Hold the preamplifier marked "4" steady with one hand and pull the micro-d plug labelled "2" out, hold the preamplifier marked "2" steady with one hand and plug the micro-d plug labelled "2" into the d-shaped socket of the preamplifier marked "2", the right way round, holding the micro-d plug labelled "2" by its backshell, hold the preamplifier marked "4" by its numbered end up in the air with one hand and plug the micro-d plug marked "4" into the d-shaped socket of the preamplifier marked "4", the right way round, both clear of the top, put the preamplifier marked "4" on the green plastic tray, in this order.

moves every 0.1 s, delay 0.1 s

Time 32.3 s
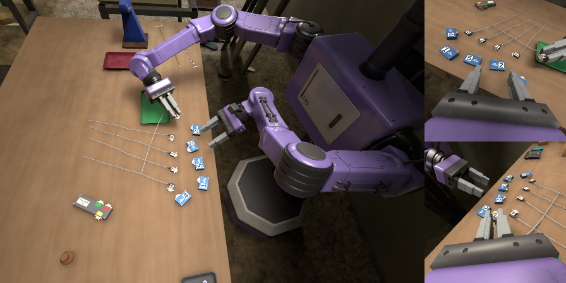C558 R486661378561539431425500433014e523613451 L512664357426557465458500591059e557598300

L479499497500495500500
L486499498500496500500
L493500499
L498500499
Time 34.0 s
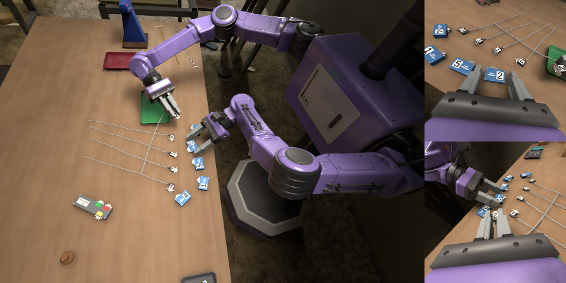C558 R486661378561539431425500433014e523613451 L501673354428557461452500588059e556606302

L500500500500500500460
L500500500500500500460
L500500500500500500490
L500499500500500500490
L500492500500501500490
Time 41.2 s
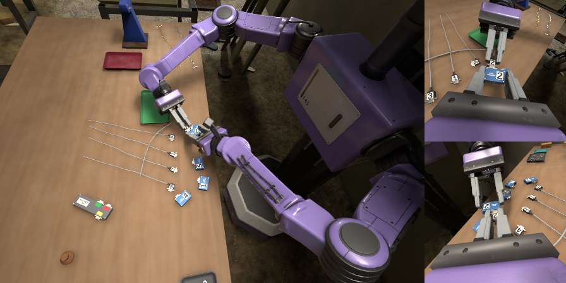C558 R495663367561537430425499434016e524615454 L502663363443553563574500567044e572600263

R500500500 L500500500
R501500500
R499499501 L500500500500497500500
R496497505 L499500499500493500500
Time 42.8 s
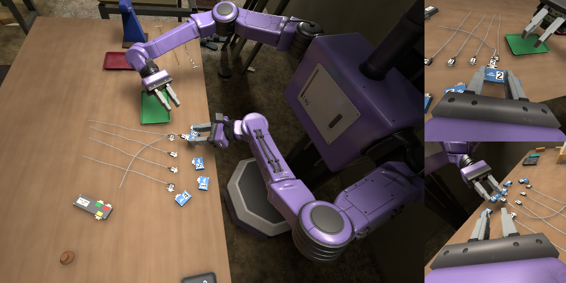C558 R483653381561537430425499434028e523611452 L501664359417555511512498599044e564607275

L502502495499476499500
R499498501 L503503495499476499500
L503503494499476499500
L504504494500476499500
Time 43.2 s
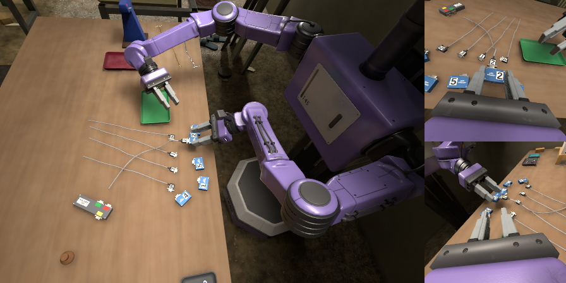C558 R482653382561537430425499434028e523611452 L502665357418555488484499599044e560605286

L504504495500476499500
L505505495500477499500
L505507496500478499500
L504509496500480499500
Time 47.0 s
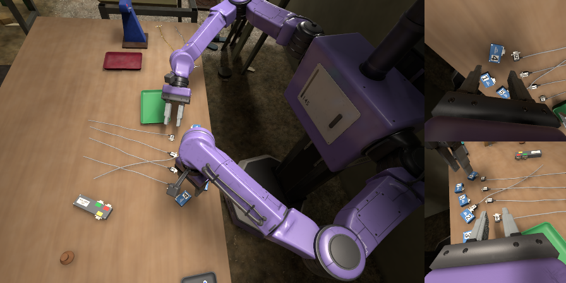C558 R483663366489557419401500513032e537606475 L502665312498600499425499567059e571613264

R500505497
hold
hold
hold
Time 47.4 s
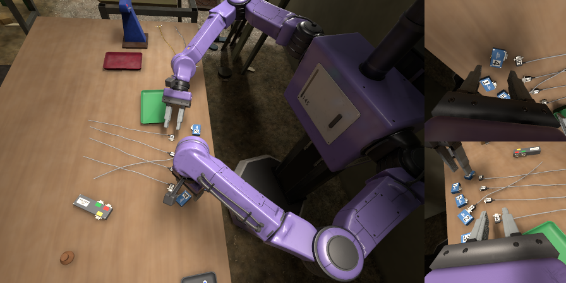C558 R483664365488557419401500515032e537606474 L501667311500600500425500566059e571614264

hold
R499506497 L500506500500500500485
R499512493 L500513501
R499519490 L500520501
R499522488 L500522501
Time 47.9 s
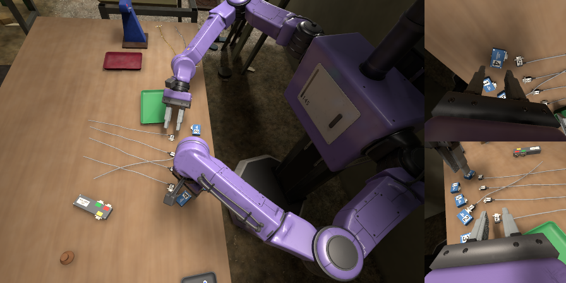C558 R483666364488557419401500515032e535608472 L501669311500600500425500566044e571616265

R499520490 L500520500
R500516492 L500515500
L500509500
hold
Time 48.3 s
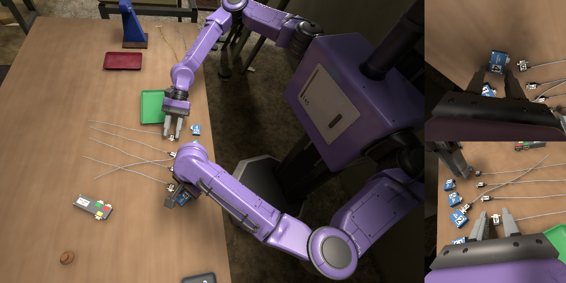C558 R482673361488557419401500514032e533610469 L501675311500600500425500566044e572619265

hold
R500500500
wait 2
R500500500500500500468 L500500500500500500460
L500500500500500500460
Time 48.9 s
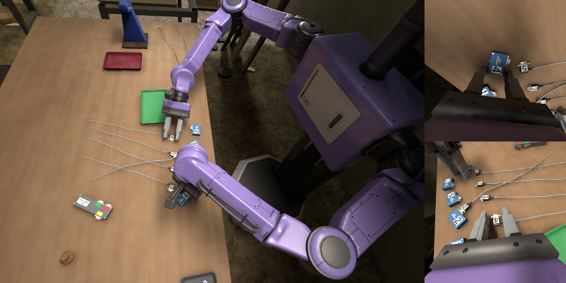C558 R482673361488557419401500515032e533610469 L501676311500600500425500566044e572619265

L500500500500500500462
hold
R500496500 L500496500
R500490500 L500489500
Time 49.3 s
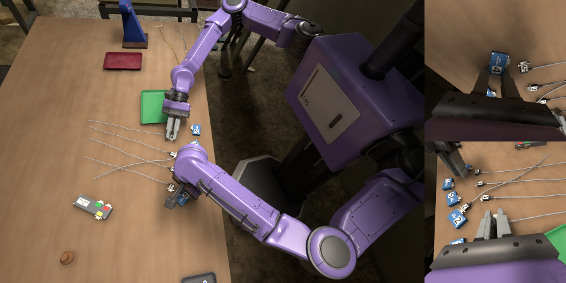C558 R482673361488557419401500515014e533610469 L501676311500600500425500566029e572619265

R500481501500499500500 L499481507500503500500
R500472502500496500500e502488504 L497475518500507500500
R500470505500492500500e502490504 L495475533500512500500
R500473508500488500500e501493502 L492478546500516500500
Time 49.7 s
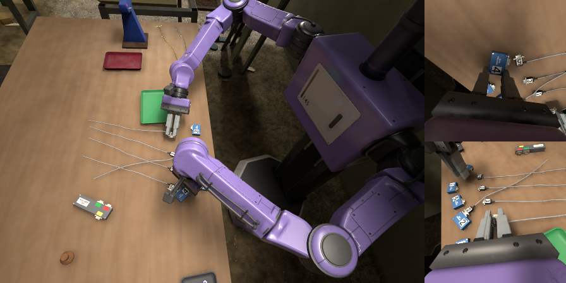C558 R482665361491558419401500511014e534607470 L501669316500600500429500571029e569615267

R499481511500484500500 L490483555500520500500
R499487512500482500500 L489487559500521500500
R500491512499481500500 L488489560500522500500
R501493510499481500500 L489492560500522500500e480495549
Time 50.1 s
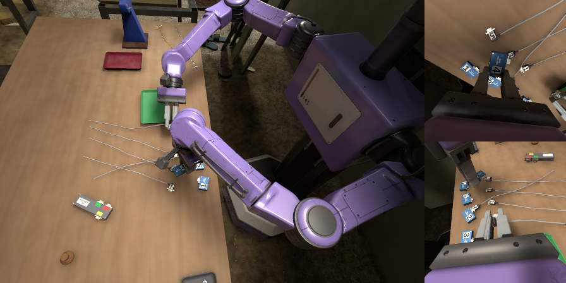C558 R482660365506558418400500492014e533607470 L498664335500600500447500585029e562611281

R501495506500483500500 L490494557500521500500
R502497502500487500500 L491496551500518501500
R503498496500491500500 L493497540500515501500
R504499491500495500500 L495498528501511501500
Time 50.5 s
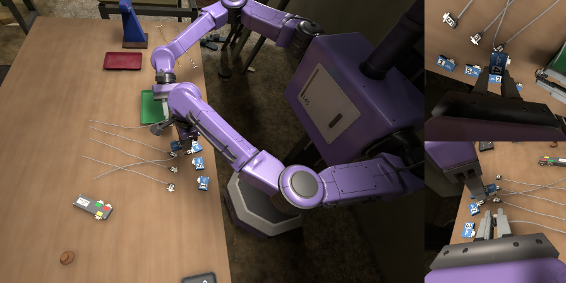C558 R482659366520557420403500476014e531607466 L495662352500600500468501595029e557609296

R504499490500497500500 L497498517
L498499508500503500500
L500499503500501500500
hold
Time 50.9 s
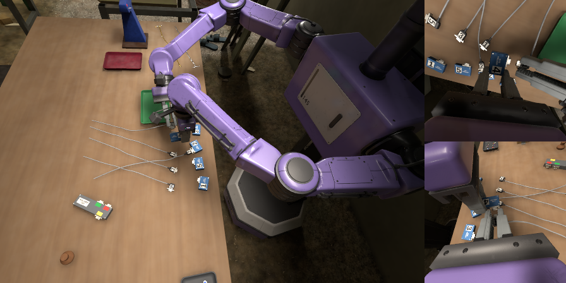C558 R483658364522557421404500473014e529607464 L494662357500600500473500596029e557609301

hold
hold
R501500496500503500500
R502499493500506500500
R503499491 L500500500
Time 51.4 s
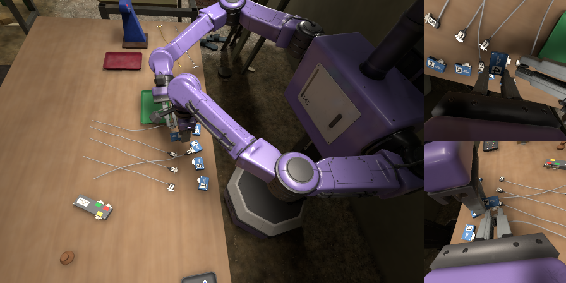C558 R483659363521557421403500475014e530607465 L494662357500600500473500596029e557609301

R503499492 L500500501
R503500493 L500500502500501500500
R502500495 L500500503501502500500
R504499497499500499500
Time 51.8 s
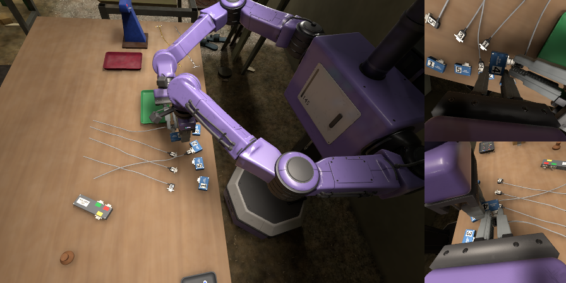C558 R484658361518557420402500478014e530607465 L494662357500600500473500596029e557609301

R506499498
R508499498
R509499498
hold
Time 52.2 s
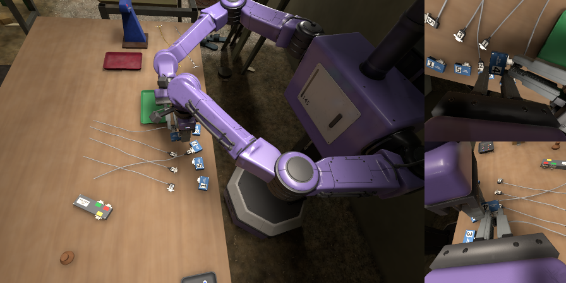C558 R485658361517557420402500480014e530607466 L495662357501600500474500597029e557609301

hold
hold
R505499496499496499500
R504499496499494499500
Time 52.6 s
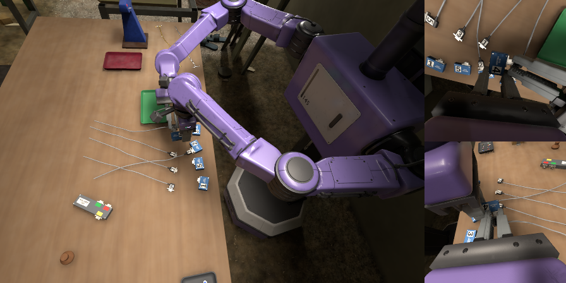C558 R485658361516557420402500480014e531607466 L495662357501600500475500597029e557609301

R503499495499492499500
R503500493499492499500 L498500502501502501500
R503499492499493499500 L498500504501503501500
R504499490498494500500 L499499506
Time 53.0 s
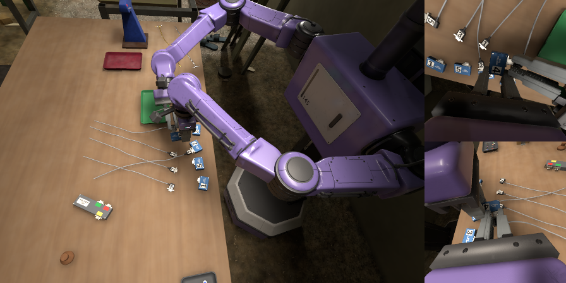C558 R485658361522557421404500473014e529607463 L494662357501600500474500597029e557609301

R505499489498495500500 L500499508502504501500
R506499489 L500499509
R507499489 L500499510503505501500
R507499488497499499500
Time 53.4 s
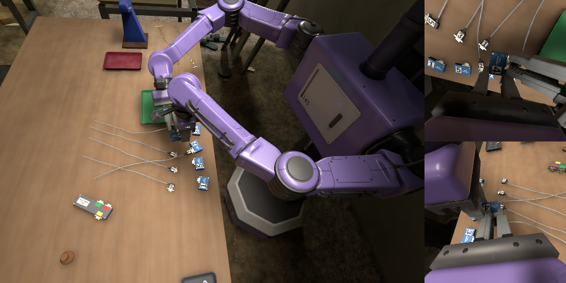C558 R484658360524558422405500470014e528607462 L494662357500600500474500597029e556609301

hold
R508499488497500499500
R507499489497501499500
R507499490497502499500 L500499509
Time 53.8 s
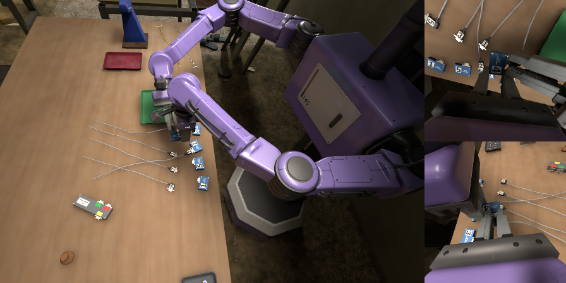C558 R484658360523558422404499471014e528607462 L494662357500600500475500597029e557609301

R505499492498501499500 L500499506502503501500
R503499495499501499500 L500500503501501501500
R501500498 L499500500500499500500
R499500501500501500500 L499501497500497500500
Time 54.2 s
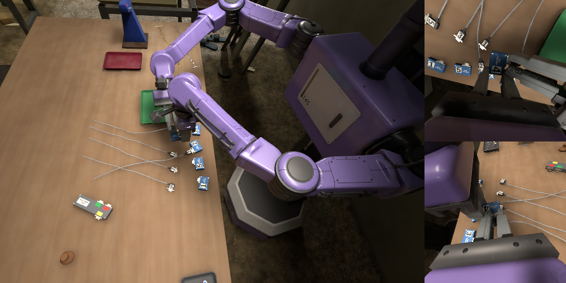C558 R485658360522558421404499473014e528607463 L494662357500600500475500597029e557609301

R499500502 L499501496
R499500503
hold
hold
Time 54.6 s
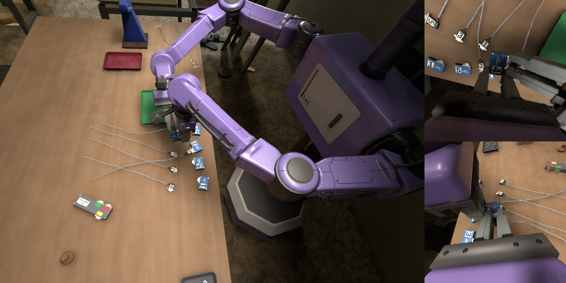C558 R484658360521557421404499474014e529607463 L494662357500600501474499596029e557609300

R500500502 L500500498499499500512
R500500500500500500500 L500500499500500500500
hold
L500499502
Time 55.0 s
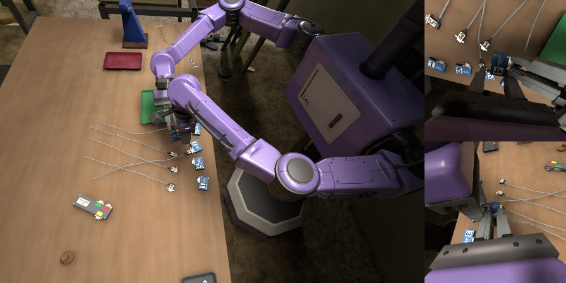C558 R484658360521557421404499474014e529607463 L494662357500600501474500596041e557609300

L500494501
R499500501 L501486500
R496500507500503500500 L503476498499500502500
R491500515500506500500 L505469495499501505500
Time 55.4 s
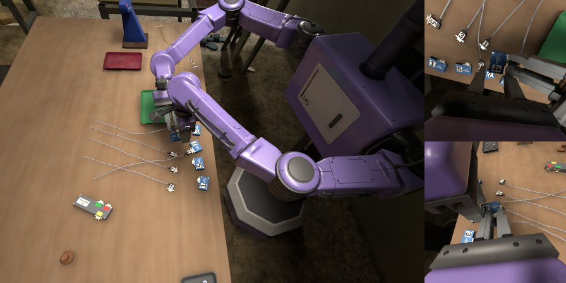C558 R484659360521557421403499474014e529607463 L494658357500600500474499596041e557607300

R484501528500512500500 L510467492498502509500
R477501539500516500500 L514468488497503513500
R472503548500520500500 L517473485495503516500
R468504553500522499500 L518477484495503517500
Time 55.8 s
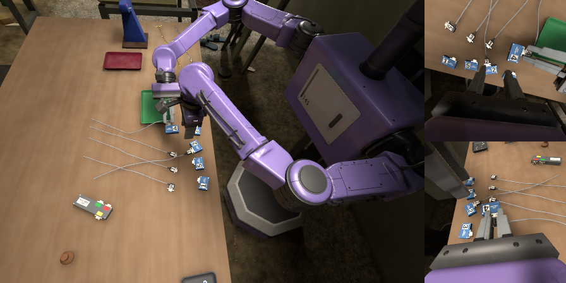C558 R478659371508557418401499490014e534607471 L498648353486599498476499597041e559602290

R467506555500523499500 L519481484495503517500
R467508555500523499500 L518484485496504517500
R469512552500521500500 L516487486496503515500
R473515546500519500500 L513490488496503512500
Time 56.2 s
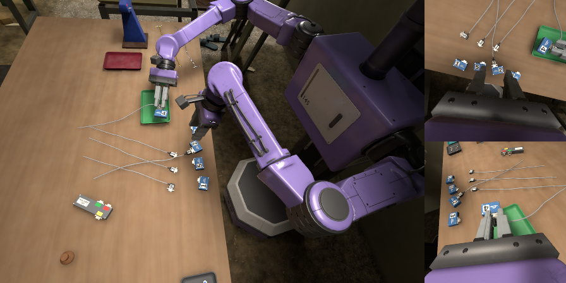C558 R467661390487557419401500516014e542608479 L504642348466594494480499598041e563599278

R480518534500514500500 L510493491497502508500
R488518521500509500500 L507496495498501505500
R494513510
R498507503
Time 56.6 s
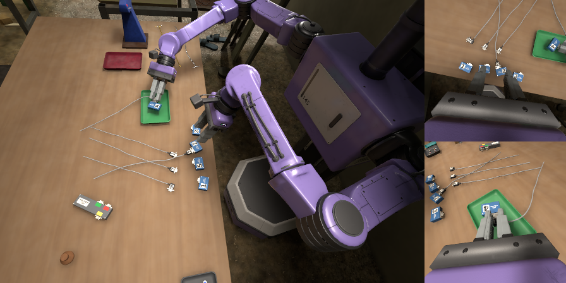C558 R462667399477557421404500529014e545609481 L506640346459591493482500598041e565598274

hold
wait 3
R500501500
R500503500501500500500
R500505500
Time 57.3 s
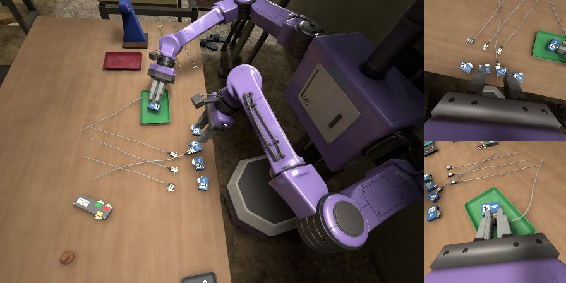C558 R462668399476557421404500529014e544610481 L506640346459591492482500598041e565598274

R500506500502500500500
R500506500 L500500499
R500506500
R500505500
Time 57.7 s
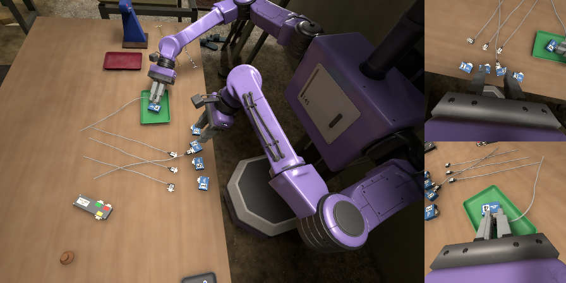C558 R462670399477558422404500529014e544610481 L506640345459591492482500598041e565598274

R500505500
R500505500
R500505500
R501504500
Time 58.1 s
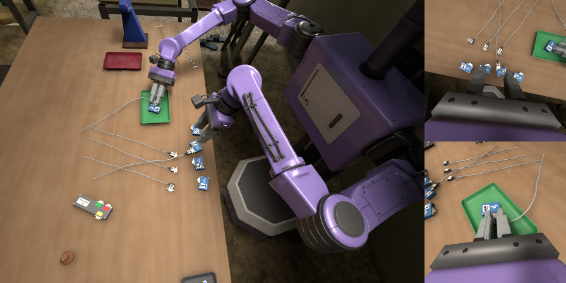C558 R462671399476558422404499529014e544610480 L506640345459591492482500598041e565598274

R500500500
hold
hold
hold
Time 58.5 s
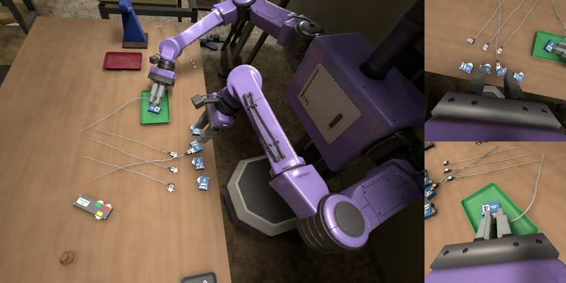C558 R462671399476558422404499529014e544610480 L506640345459591492482500598041e565598274

hold
hold
R501500500500500500516
R501500499501500500500
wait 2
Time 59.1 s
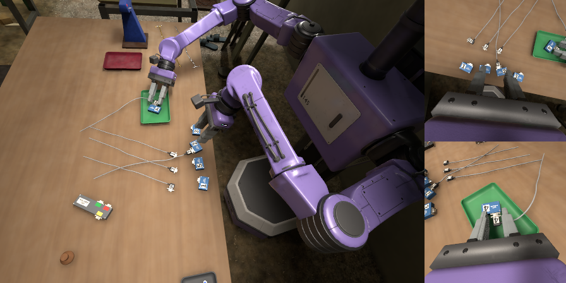C558 R462672399476559423404499529030e544610480 L506640345459591492482500598041e565598274

hold
hold
R500499500
R501493503
R502484508
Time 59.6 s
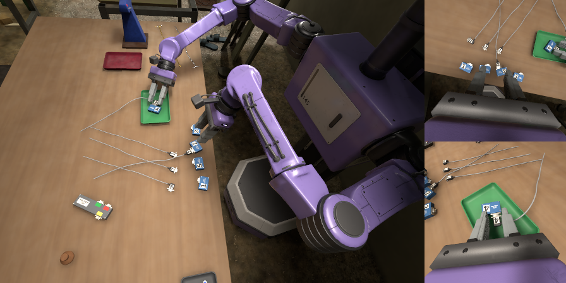C558 R462671399477559423404499529030e544610481 L506640345459591492482500598041e565598274

R504469516
R506455522
R507448525
R508448525
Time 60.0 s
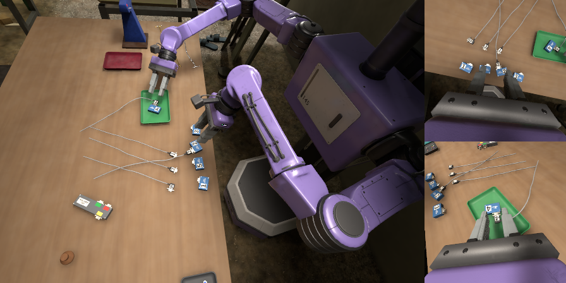C558 R464659405476559423404499529030e550607485 L506640345459591492482500598041e565598274

R506458520
R505470515
R503483508
hold
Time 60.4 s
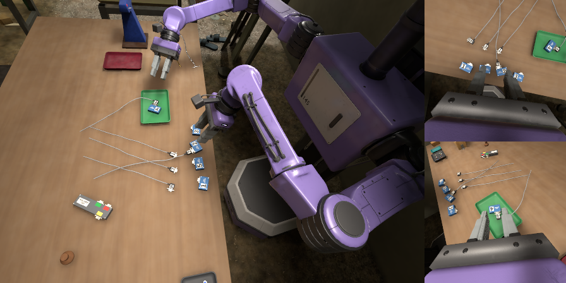C558 R466647411476559423404499529030e555606488 L506640345459591492482500598041e565598274

hold
hold
hold
hold
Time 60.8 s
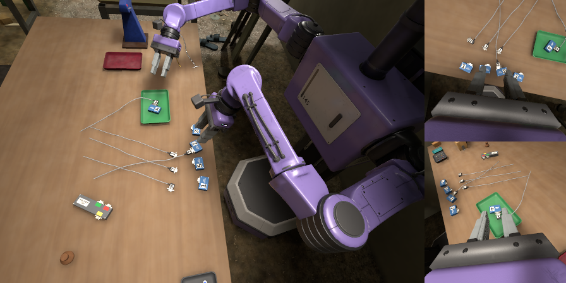C558 R466647411476559423404499529030e555606489 L506640345459591492482500598041e565598274

hold
hold
hold
hold
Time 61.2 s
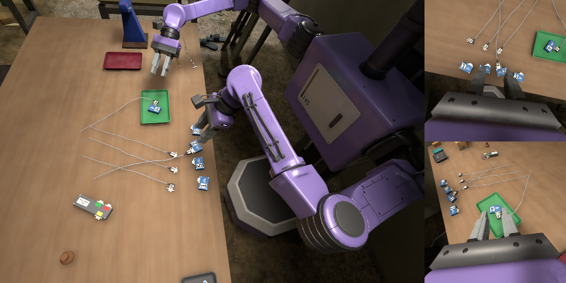C558 R466647411476559423404499529030e555606489 L506640345459591492482500598041e565598274

hold
hold
hold
hold
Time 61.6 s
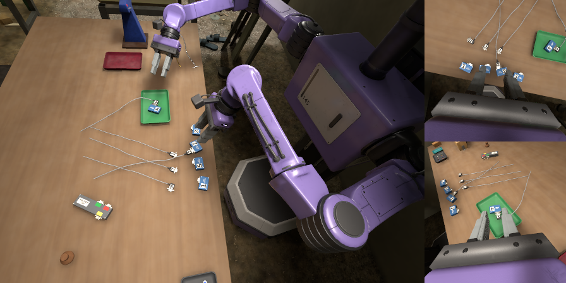C558 R466647411476559423404499529030e555606489 L506640345459591492482500598041e565598274

done
